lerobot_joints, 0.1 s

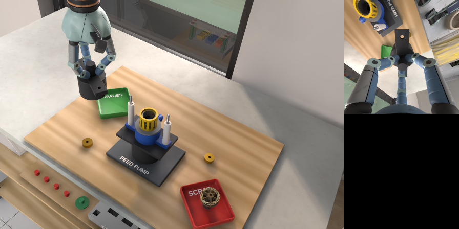R joints 4 5 97 1 66 -117, 438 -27 248, 1 0 -100, -38 92 0, 16, tips 0 -15 147, 15 9 147, -13 8 147. Torso joints 166. Camera -19 -392 689, 67 24 -71, 41 -91 9
{"j1.pos": 3.9, "j2.pos": 5.2, "j3.pos": 97.0, "j4.pos": 1.1, "j5.pos": 66.1, "j6.pos": -116.6, "grip.pos": 11, "thumb_x.pos": 0.0, "thumb_y.pos": -14.5, "thumb_z.pos": 146.5, "index_x.pos": 15.1, "index_y.pos": 8.7, "index_z.pos": 146.7, "middle_x.pos": -13.5, "middle_y.pos": 8.1, "middle_z.pos": 146.7, "t1.pos": 166.0}

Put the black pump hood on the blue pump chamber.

{"j1.pos": 11.1, "j2.pos": 5.8, "j3.pos": 91.5, "j4.pos": 2.2, "j5.pos": 71.5, "j6.pos": -133.5, "grip.pos": 1, "thumb_x.pos": 0.0, "thumb_y.pos": 1.2, "thumb_z.pos": 138.2, "index_x.pos": -4.4, "index_y.pos": -2.3, "index_z.pos": 134.3, "middle_x.pos": 5.8, "middle_y.pos": -2.9, "middle_z.pos": 134.3, "t1.pos": 166.0}
